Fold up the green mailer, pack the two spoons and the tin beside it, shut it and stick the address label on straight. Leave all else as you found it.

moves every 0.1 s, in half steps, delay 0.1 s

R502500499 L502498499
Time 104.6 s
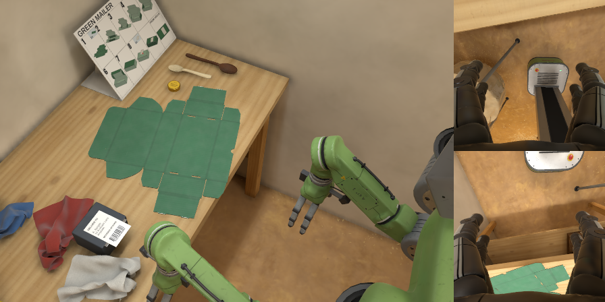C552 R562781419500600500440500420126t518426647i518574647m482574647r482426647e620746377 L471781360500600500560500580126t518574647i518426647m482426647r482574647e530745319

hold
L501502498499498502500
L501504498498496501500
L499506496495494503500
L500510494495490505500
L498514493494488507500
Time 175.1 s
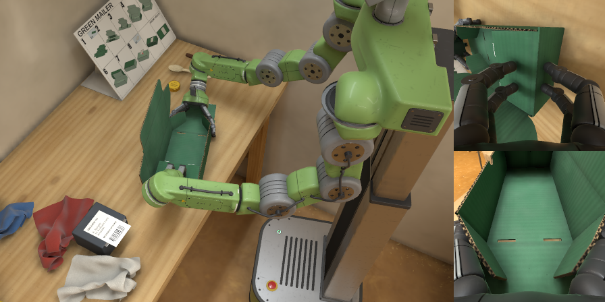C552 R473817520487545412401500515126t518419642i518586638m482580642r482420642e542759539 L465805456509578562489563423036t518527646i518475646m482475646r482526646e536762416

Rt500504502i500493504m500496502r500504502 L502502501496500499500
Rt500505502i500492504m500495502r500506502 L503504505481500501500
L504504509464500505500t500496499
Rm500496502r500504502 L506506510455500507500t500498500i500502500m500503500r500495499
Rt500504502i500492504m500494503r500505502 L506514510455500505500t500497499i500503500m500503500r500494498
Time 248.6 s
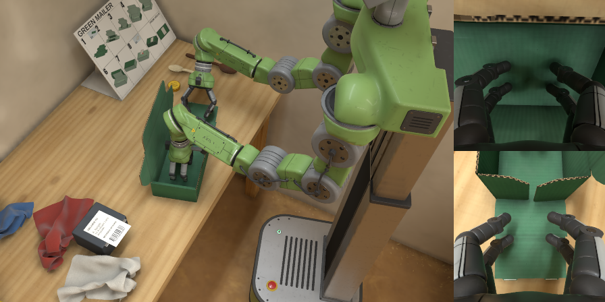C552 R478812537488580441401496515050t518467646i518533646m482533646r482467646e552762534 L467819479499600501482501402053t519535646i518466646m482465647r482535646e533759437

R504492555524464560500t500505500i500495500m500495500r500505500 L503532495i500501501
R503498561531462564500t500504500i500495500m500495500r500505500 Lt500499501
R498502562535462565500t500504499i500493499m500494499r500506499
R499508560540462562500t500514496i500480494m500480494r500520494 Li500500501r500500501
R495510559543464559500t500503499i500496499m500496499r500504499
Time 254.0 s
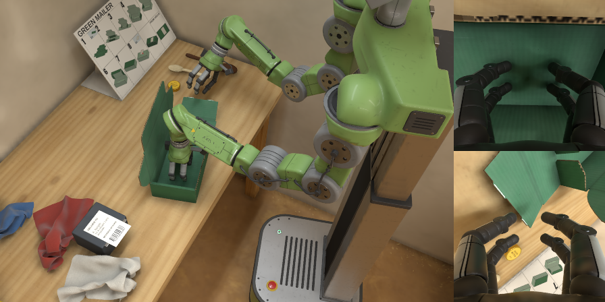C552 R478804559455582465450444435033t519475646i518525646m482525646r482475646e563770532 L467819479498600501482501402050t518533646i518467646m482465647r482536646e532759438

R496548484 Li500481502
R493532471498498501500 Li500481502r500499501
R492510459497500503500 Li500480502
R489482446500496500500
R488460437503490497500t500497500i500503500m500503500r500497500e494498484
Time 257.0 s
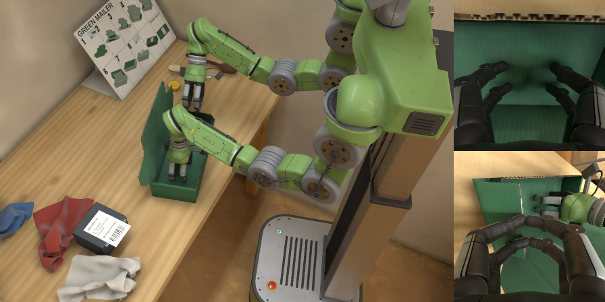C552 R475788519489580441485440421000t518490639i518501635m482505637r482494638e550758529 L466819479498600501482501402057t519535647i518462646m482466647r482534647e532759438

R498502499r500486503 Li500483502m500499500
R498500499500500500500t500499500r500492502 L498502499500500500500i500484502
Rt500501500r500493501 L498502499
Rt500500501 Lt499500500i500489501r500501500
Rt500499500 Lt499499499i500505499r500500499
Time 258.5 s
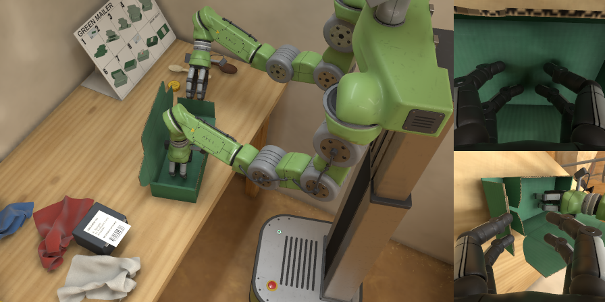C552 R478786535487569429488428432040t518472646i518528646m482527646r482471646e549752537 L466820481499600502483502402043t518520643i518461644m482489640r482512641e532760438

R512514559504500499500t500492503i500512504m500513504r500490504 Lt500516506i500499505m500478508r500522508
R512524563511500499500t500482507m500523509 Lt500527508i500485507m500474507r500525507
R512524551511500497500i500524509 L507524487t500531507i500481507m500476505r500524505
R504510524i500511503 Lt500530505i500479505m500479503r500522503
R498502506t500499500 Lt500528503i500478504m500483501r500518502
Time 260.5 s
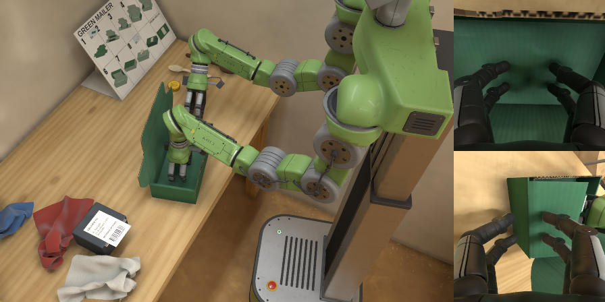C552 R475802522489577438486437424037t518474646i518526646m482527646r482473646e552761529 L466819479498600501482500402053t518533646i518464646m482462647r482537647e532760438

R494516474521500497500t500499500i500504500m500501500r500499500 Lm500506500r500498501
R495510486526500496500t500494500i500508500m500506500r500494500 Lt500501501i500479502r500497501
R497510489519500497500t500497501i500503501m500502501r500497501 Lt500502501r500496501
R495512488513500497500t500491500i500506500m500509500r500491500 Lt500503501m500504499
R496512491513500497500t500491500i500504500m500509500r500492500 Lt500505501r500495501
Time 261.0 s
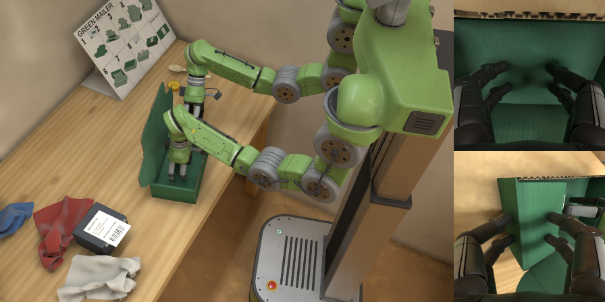C552 R474806515491586450485449415050t518468646i518533646m482532646r482468646e552763523 L466819479497600501482501402049t518529646i518463646m482467647r482538647e532760438

R496514491513500497500r500492500 Lt501506501i500480502m500500499
R497514495511500497500t500498500i500501500m500502500r500497500 Lt501507500m500497500r500494500
R497512497509500498500t500504500i500494500m500494500r500506500 Lt500507500i500481502m500496500r500494500
R498512501509500498500t500508499i500490499m500489499r500512499 Lt500506500r500493500
R499512502511500497500 Li500482502
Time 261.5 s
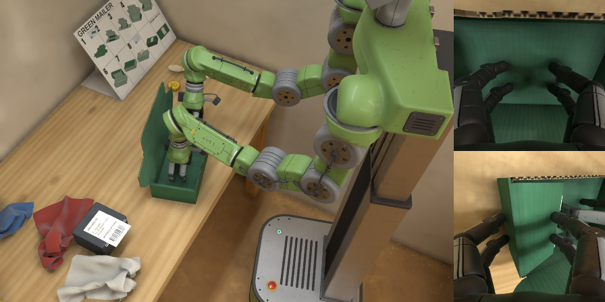C552 R474809513493591459484459410060t518461647i518537646m482538646r482460647e552763521 L466819479498600501482501402056t519535646i518463647m482467646r482537647e532760438

R498514499513500497500t500506499i500492499m500493499r500509499 Lr500493500
R498518499517500498500t500504500 Li500483502r500492500
R498520499518500496500
R498520499518500496500m500498500 Lt500500501i500484502r500491500
R498518501518500496500
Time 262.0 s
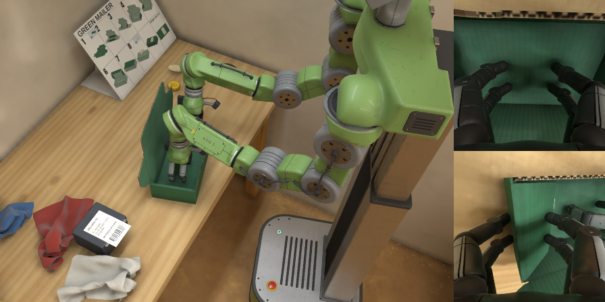C552 R474812514495596472483471406046t518467646i518529646m482529645r482468646e552764519 L466819479498600501482501402058t519537646i518463647m482465646r482537647e532760438

R499516502515500498500i500499500 Lt499499501
R499514504513500497500 Li500485502
R500514506511500497500i500499500m500499500 Lt499498500r500493499
R500512506511500497500t500506499i500493499m500494499r500508499 Li500486502
R498514506515500498500r500507499
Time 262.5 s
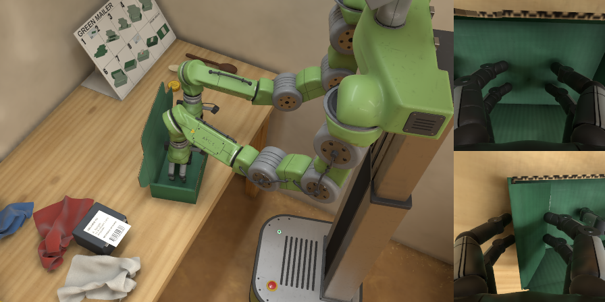C552 R474815514497599484483484403043t518468646i518528645m482529645r482471646e551765517 L466819479498600501483501402058t518537647i518463647m482465646r482532647e532760438

R498514506519500497500m500494499r500506499 Lt500497500i500487502r500503500
R498512506519500497500t500505500i500493499m500493499r500507499 Li500487503r500506501
R500508506515500498500t500505500i500493499m500493499r500507499 Lt500496501r500506501
R500504506509500498500t500506500i500491499m500492499r500508499 Li500488503r500505501
R500502508t500507499i500490498m500491498r500510498 Lt499495500
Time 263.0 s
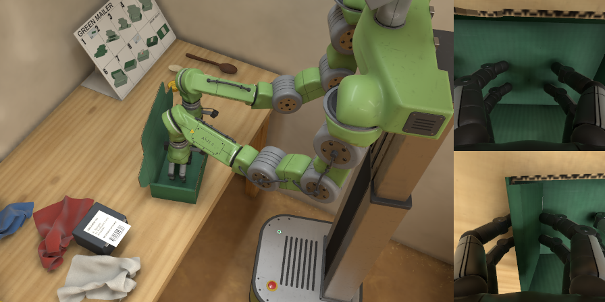C552 R474817516499600499482499402027t518477645i518520644m482520644r482479645e551765514 L466819479499600501482501402058t519538647i518463647m482465646r482531646e532760438

R499500510t500506499i500489498m500490498r500510498 Lt499494500r500504500
R501500511t500506498i500487497m500489497r500511497 Li500488502r500504500
R501502511t500506498i500486496m500487496r500511496 Li500489502
R499504510i500484494m500485495r500512495 Lt499494500r500503500
R499504510t500506498i500482494m500484495r500513495 Lt500494500i500490502r500503500
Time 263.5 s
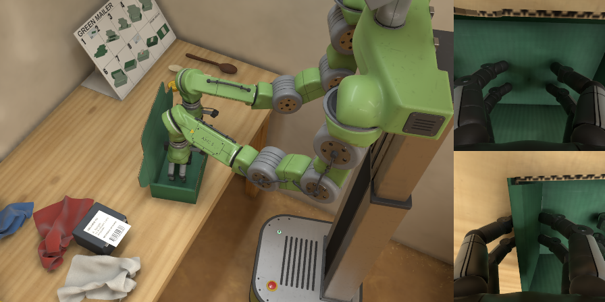C552 R475817516500600500482500402022t518482645i518519645m482519645r482482645e551765514 L466819479499600501483501402058t518537647i518463647m482465646r482535646e532760438

Rt500507498i500481493m500483494r500514495 Li500491502
Rt500508497i500481492m500482493r500515494 Lt500494499i500492502
Rt500509496i500481492m500482493r500517493 Lt500495500i500494502
Rt500510496i500480492m500481492r500518492 Li500495502r500500501
Rt500510496r500519492 Lt500498501i500495503
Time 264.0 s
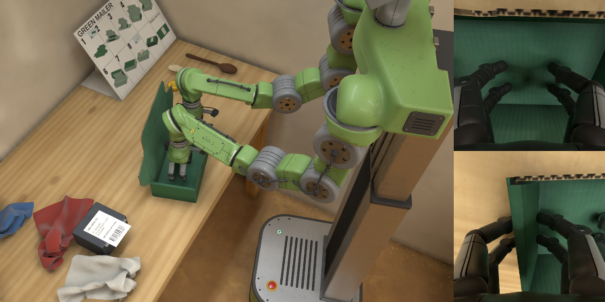C552 R475817518500600500482500402016t518483644i518515644m482515644r482483644e551765515 L466819479499600501482501402055t518532646i518461647m482465646r482537646e532760438

Rt500510496m500486494r500518492 Lt500499500i500496502r500499500
Rt500514496i500487495m500488496r500522491 Li500497502r500498500
Rt500514495i500486494m500487495r500523490 Lt499500500i500497502r500497500
Rt500514494i500484493m500485494r500524489 Li500497502
Rt500515493i500482491m500483492r500525487 L509532496t500502501i500496502m500498501r500497501
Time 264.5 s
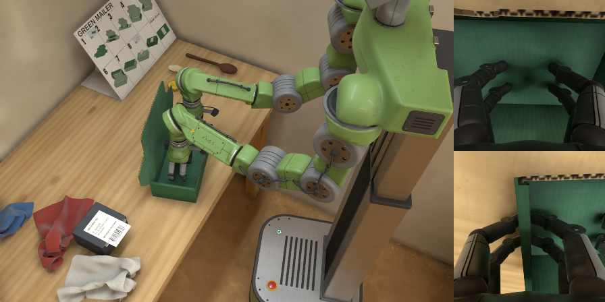C552 R475817519500600501482501402004t518488644i518508642m482508642r482488644e551765515 L466819480498600502482501402055t518533646i518462647m482465646r482538646e532760438

Rt500515492i500481490m500482491r500526486 L509510496i500497502m500498500
Rt500516492i500480489m500481490r500527485 L510482494498498499500t500503501i500496502m500498500
Rt500517491i500479488m500480489r500528484 L511458490509480496500t500509500i500490501m500493500r500504500
Rt500517491i500478488m500478488r500528484 L510440486526456494500t500510500i500491499m500491500r500509500
Rt500518490i500477487m500477487r500529483 L514444485537440487500i500496498
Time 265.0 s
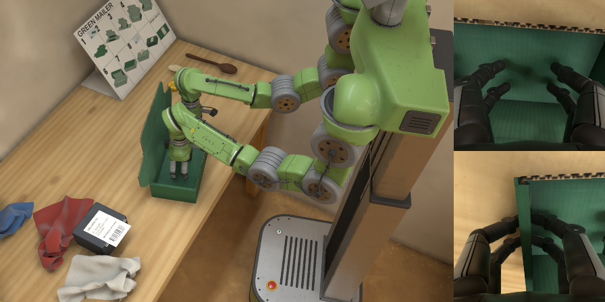C552 R474817518500600500482500402003t518488644i518507642m482508642r482489644e551765515 L467814479500600506492506400067t518539647i518456649m482461647r482538647e533759437

Rt500519490i500476486m500476486r500530482 L515450491540432480500i500500499
Ri500474485m500475486r500531481 L510456503542430474500i500502499
Rt500520489i500473484m500474485r500532480 L508460510542432467500
Rt500521488i500472483m500473484r500533479 L505464520539436463500
Ri500471482m500472483r500534478 L506470526538438456500
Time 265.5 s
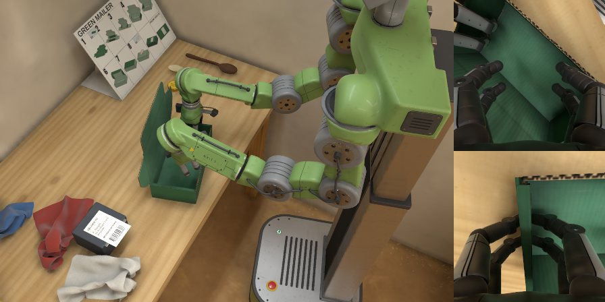C552 R474817518500600500482500402003t518488643i518508642m482508642r482489644e551765515 L470802480506590542553533422074t518545647i518455647m482455646r482545647e538757427

Rt500522487i500471481m500471482r500534477 L504480532537442452500
Rt500523487i500470480m500470481r500535476 L503488536538444450500
Rt500523486i500469479m500470480r500536475 L502498540537448446500
Rt500524485m500469479r500537474 L503506542536452443500
L504516565526466455500
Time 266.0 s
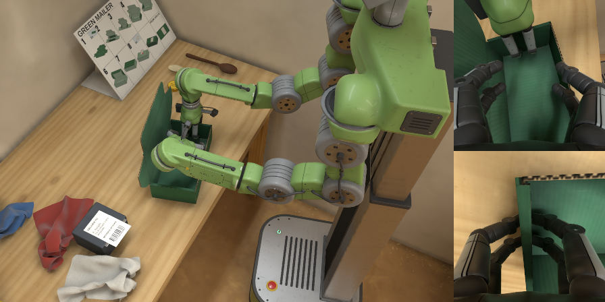C552 R474817518500600500482500402003t518489643i518508642m482508642r482489643e551765515 L471798490513567573594515469074t518545647i518455647m482455646r482545647e538755424

L507526593515480473500
L511524592507492489500
L513516570
L511508546
L508508531
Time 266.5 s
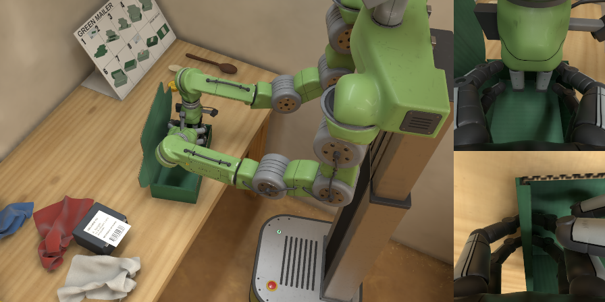C552 R474817518500600500482500402003t518489643i518508642m482508642r482489643e551765515 L473803510515556581598500483074t518545647i518455647m482455646r482545647e535757429

L506504516
hold
hold
hold
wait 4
Rt500521488i500471481m500472482r500534477 L502506499
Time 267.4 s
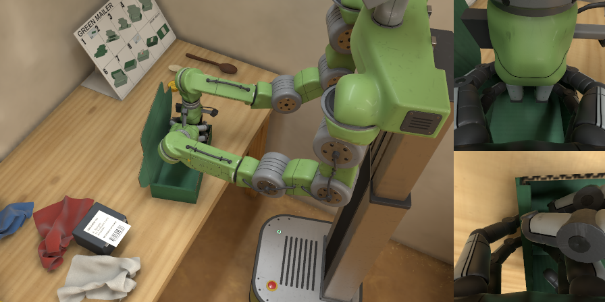C552 R474817518500600500482500402003t518489643i518508642m482508642r482489643e551765515 L473803513514557581598501483074t518545647i518455647m482455646r482545647e535757431

Rt500516492i500477487m500478488r500528483 L502514499
R502502499t500513494i500481491m500482491r500524487 L502516499
R502504499t500511495i500484493m500485493r500521489 L501514498
R502506499t500509496i500487494m500488495r500519490 L502516499
Ri500488495m500489495r500517491 L502518499t500500499
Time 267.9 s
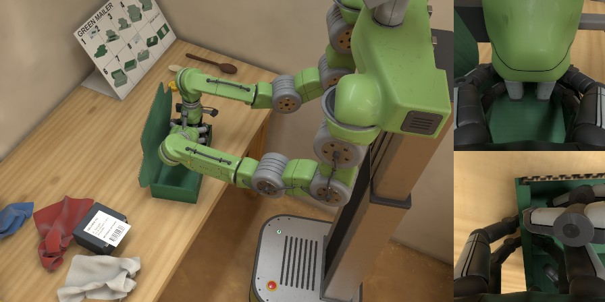C552 R474817518500600500482500402004t518488644i518508643m482509643r482489644e551765515 L473806513514556582598501482074t519545647i518456646m482455646r482545647e534758431

Rt500508497i500489495m500490496r500516492
Rt500507497i500491496m500491496r500515493 L504518499
R502504501t500506498i500492497m500493497r500513494 Lt500499500
R502502501t500504498i500494498m500495498r500510496 Li500498500
R502498499t500501499i500498499m500498499r500503498 L504516499t499498501i500498501
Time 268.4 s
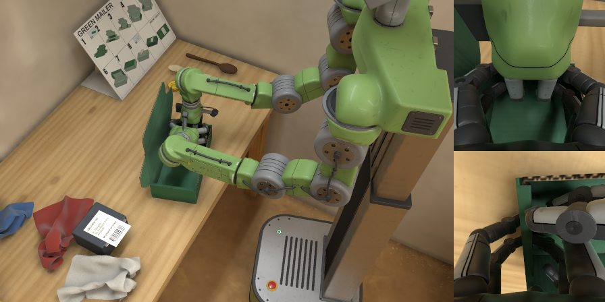C552 R474817518500600500482500402005t518488644i518509643m482509643r482489644e551765515 L473806513513555582598503482074t519546646i518456646m482455646r482545647e534758431

R502496499t500499500i500500499m500499500r500499500 Li500497501
R502496499t500499500i500501500m500501500r500499500
R502494501t500499500i500501500m500502500r500499500
Rt500498500i500502500m500502500r500498500 Lt499497500
R500496500t500496500i500504500m500504500r500496500 Li500496500
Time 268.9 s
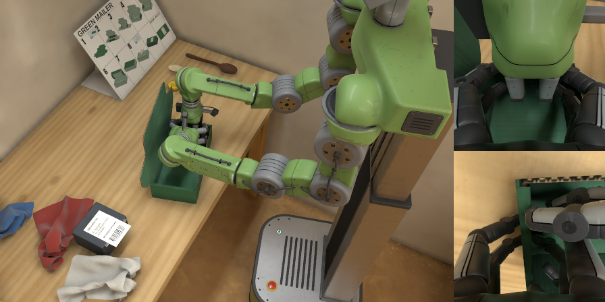C552 R475817518500600500482500402008t518486644i518510644m482511644r482486644e551765515 L473806513514555582598502482074t518546647i518456646m482455646r482545647e534758431

Rt500497500i500503500m500503500r500497500
Ri500505501m500505501r500497501 Lt500498500
Rt500497501i500507502m500506502r500496501 Li500496501
Rt500496502i500507502m500507502r500495502
Rt500496502i500506502m500506502
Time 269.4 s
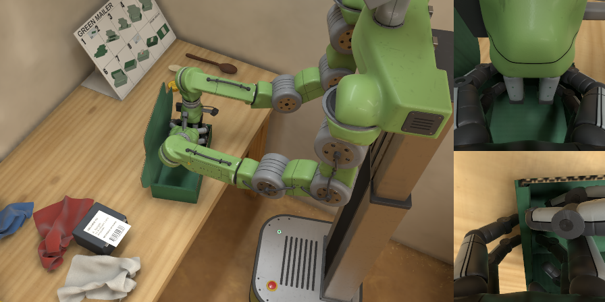C552 R475816518500600500482500402020t518481645i518517645m482517645r482481645e551765515 L473806513513555582598503482073t518544647i518456646m482455646r482545647e534758431

Rt500497501i500504501r500497501
Lt500499500i500495501
hold
R502500501m500501500 Lt501500500
R504500501r500499500
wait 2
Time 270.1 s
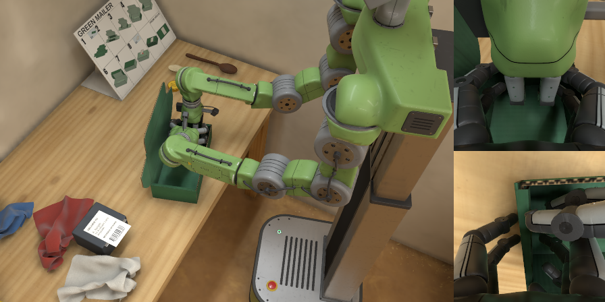C552 R475816518500600500482500402029t518478646i518522646m482522646r482478646e551765515 L473806513513555582598503482072t518544647i518456647m482455646r482545647e534758430

Lt500501500
hold
R499484502 Li500494500
R498458506e491494502 Le495498503
R498436508t500499500i500502500m500501500r500499500 Lt499501500
R498428508
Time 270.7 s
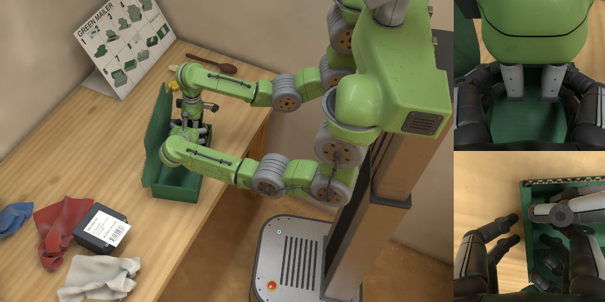C552 R475811518500600500482500402029t518477646i518522646m482523646r482477646e551764515 L473806513513555582598503482073t519544647i518456646m482455646r482545647e534758431

R499432512500498500500
R501446519501496498500 Lt500501501i500494501
R503470521
R501496519 Lt500501500i500494501
R502514515
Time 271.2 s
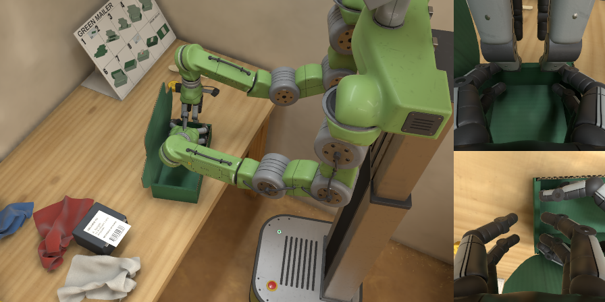C552 R475798522500600500484500401031t518477646i518524646m482524646r482476646e548758516 L473806513513555582598503482074t518545647i518455647m482455646r482545647e534758431

R500520508
R499522502 L504508499
R500522500 L504496499t500499500
R502520501 L503484490
R504526501i500501501 L495476472499496496500
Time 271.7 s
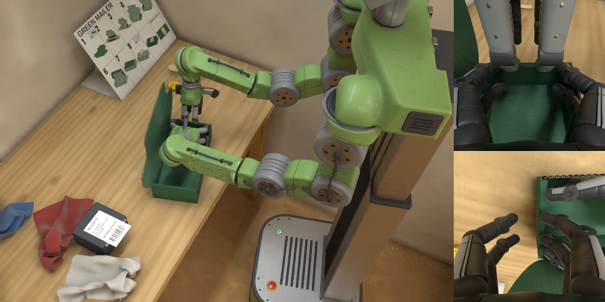C552 R475801524500600500484500401031t518477646i518523645m482523646r482476646e548760517 L473806513513556582598502482077t518546647i518453647m482455646r482545647e535758430

R504526501i500502502m500503502 L489476447499494498500i500503499r500501499
R503526503502500499500i500503503m500504503 L487480422i500505499
Rm500505503 L488488429
Ri500504504m500506503 L492494461
Ri500505504m500507504
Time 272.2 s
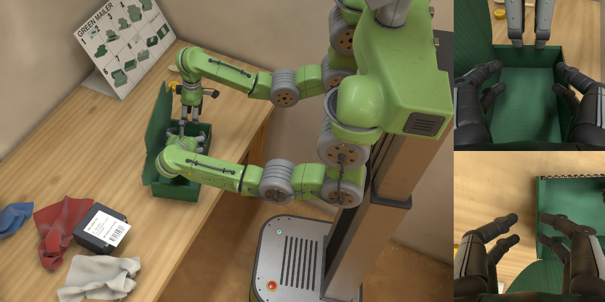C552 R475802523499600499485499401029t518477646i518522644m482521645r482476646e549760517 L471800497511556582599501485075t518545647i518454646m482455646r482545646e537757425

Ri500505504
Ri500505504m500507504
Ri500505504m500507503
Ri500505504m500507503
Ri500505504m500508503 L495504505
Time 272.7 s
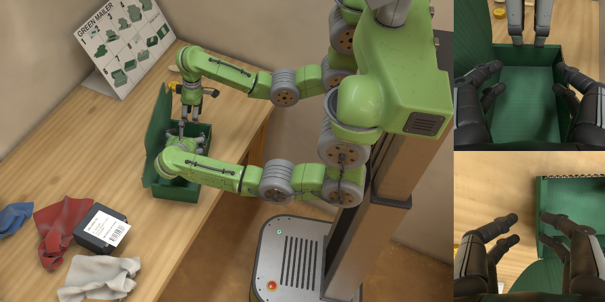C552 R475801524499600499485498401031t518477646i518523646m482522646r482476646e549760517 L471800497512557582599501485075t518545647i518454646m482455646r482545646e537757425

hold
R504528501i500505504 L495502505
hold
Ri500505504m500509503 L498502501
Ri500506504
R503512503 L500494485
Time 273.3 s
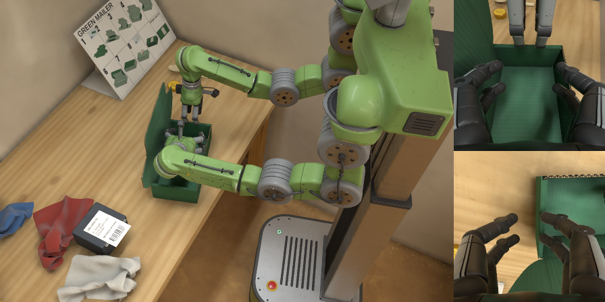C552 R475801524499600498485498401031t518477646i518523646m482523646r482476646e548760517 L471800498512557582599501485074t518545647i518454646m482455646r482545646e536757425

R505486505 L504480462
R506470524i500498500m500498500r500501500e503474505 L510468438499510512500t500495500i500506500m500506500r500494500e511498488
R511464554t500506499i500485495m500483495r500510498e504470518 L514462423497526534500t500489500i500511500m500511500r500488500e509502488
R518470581502502501500t500514496i500473489m500471490r500520493e503478528 L513462419494540554500t500488500i500512500m500512500r500488500e517498482
R521482592502504501500t500500501i500498499m500497499r500500501 L510472424493550566500t500488500i500512500m500512500r500488500
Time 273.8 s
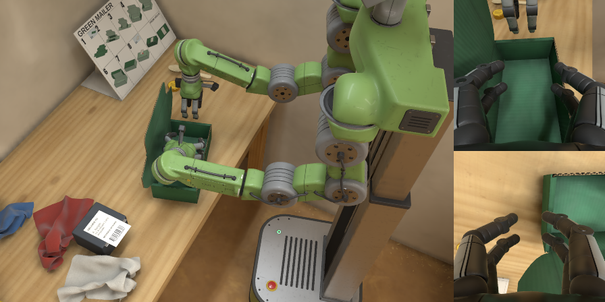C552 R475797530500600500484500401029t518478646i518523648m482524648r482478646e549755519 L471795486512559580597511477065t518540647i518459646m482459647r482541646e540757421

R516486595502506499500t500497502i500507502r500494502 L500478430490556570500t500488500i500512500m500512500r500488500
R513492594504510499500r500490504 L493482430491560568500t500499500i500504500m500504500r500496500
R511496594504512499500 L490484429489564565500t500490497i500514497m500514497r500486497
R513500592504512499500 L490486427489566565500t500497500i500502500m500502500r500499500
R515504593506512500500 L490484427490568563500t500498500i500503500m500503500r500498500
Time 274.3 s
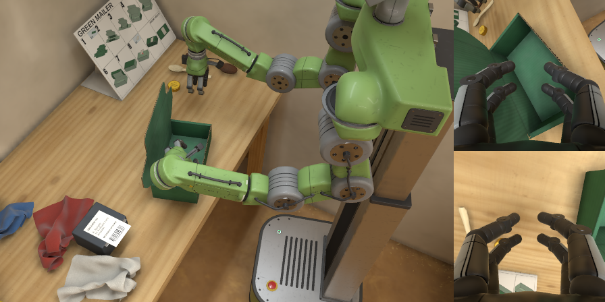C552 R479794554501600501478501402025t518479647i518520647m482520647r482480647e548753527 L471789467510570570554555437038t518527646i518473646m482474646r482526646e541756418

R516510591506512500500 L492484428488570561500t500487496i500519494m500519494r500481494
R514514590504512499500 L490484427487570559500t500499501i500501501m500500501r500500501
R512518590504512499500 L488486429487572557500t500493499i500509498m500509498r500491498
R512522590506510500500 L481484429488576555500t500507502i500490503m500490503r500510503
R512524590506510500500 L479486428487576550500r500506502
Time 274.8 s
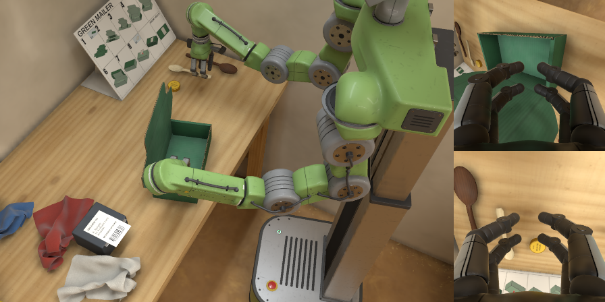C552 R483797578503600504468505405025t518479647i518521647m482520647r482479647e545753537 L468786449508581558476558422019t518519646i518484645m482484645r482517645e537755415

R512524590506512500500 L475486429485578548500i500493502
R512526588506512500500 L472484435486578546500
R512528588506512500500 L461484442486580544500
R512530588506512502500 L453486449485580542500
R511526577506510502500 L444488463484582537500
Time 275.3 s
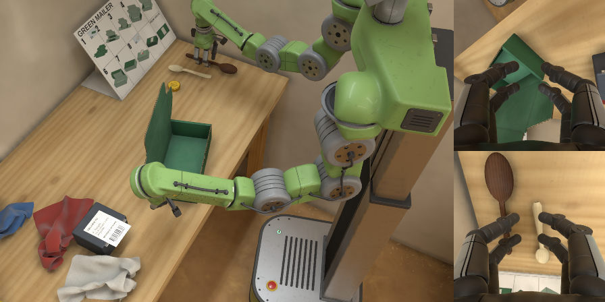C552 R485804602505600507458509409025t518479647i518521647m482520647r482479647e542751549 L460782431506590543412526459030t518523646i518477647m482477646r482522647e529749412

R507520560 L437488481485582535500
R503512536 L435490504489564526500
R502504515 L440492524494532515500
L458494528
L481496518
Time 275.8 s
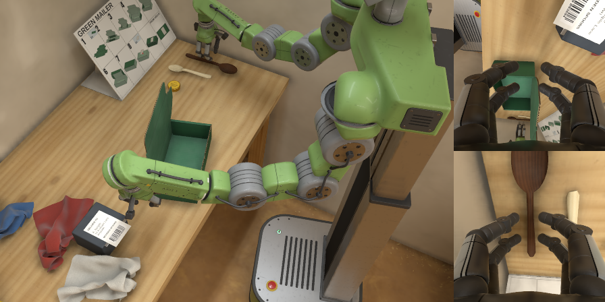C552 R487809615505599509454510412025t518479647i518521647m482520647r482479647e540748557 L445780427506595531401501514030t518523646i518477647m482477646r482522647e514745413

R503498497 L499498504499498502500
hold
hold
hold
hold
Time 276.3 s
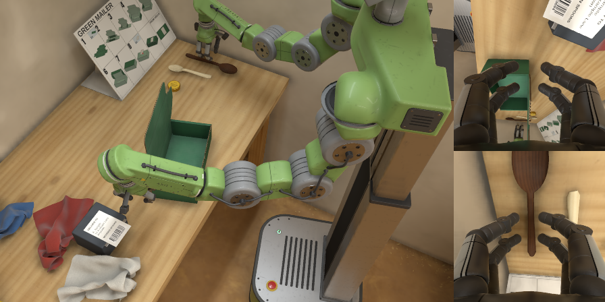C552 R487809616505599509454510412025t518479647i518521647m482520647r482479647e540748556 L441780431504595530401500515030t518523646i518477647m482477646r482522647e512745414

R501498496 L505498497
hold
hold
hold
hold
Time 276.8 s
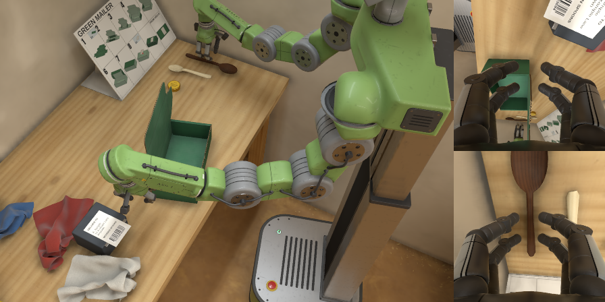C552 R487809615505599509454510412025t518479647i518521647m482520647r482479647e540748556 L442780430504595530401500515030t518523646i518477647m482477646r482522647e512745414

R501502498
R502522499
R504544499
R504548499
R502536501t500502500i500498500m500498500r500502500
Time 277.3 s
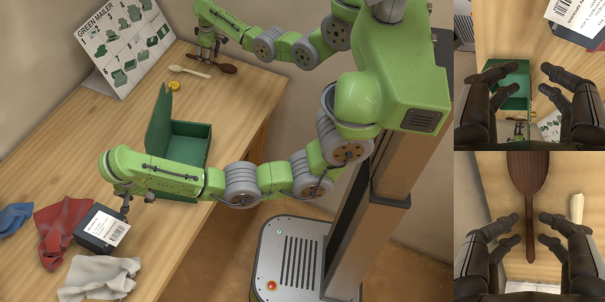C552 R487815615505599509455510412025t518479647i518521647m482520647r482479647e540749556 L442780430504595530401500515030t518523646i518477647m482477646r482522647e512745414

R502522499t500505498i500494498m500495498r500506498
R501510498t500503500i500497500m500498500r500502500
R501502498t500505500i500495500m500496500r500505500
hold
Rt500505500i500496500m500496500r500504500
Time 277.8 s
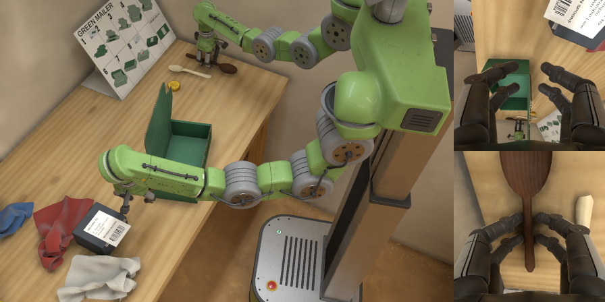C552 R487820615505599509454510412016t518484647i518516646m482517646r482483646e540749557 L442780430504595530401500515030t518523646i518477647m482477646r482522647e512745414

Rt500505500i500495500m500496500r500505500
Rt500503500i500495500m500496500r500505500 L502498499
Rt500500499i500501500m500501500r500505500
Rt500505498i500494498m500494498r500505498
Rt500510496i500488495m500488495r500511495
Rt500513495i500482492m500482492r500516492
hold
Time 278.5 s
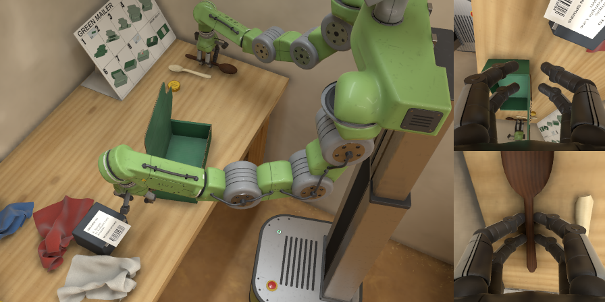C552 R487820615505599509454510412009t518488647i518513647m482514646r482488647e540750557 L442780430504595530401500515030t518523646i518477647m482477646r482522647e512745414

hold
Rm500484493r500514493
hold
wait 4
R502496499
hold
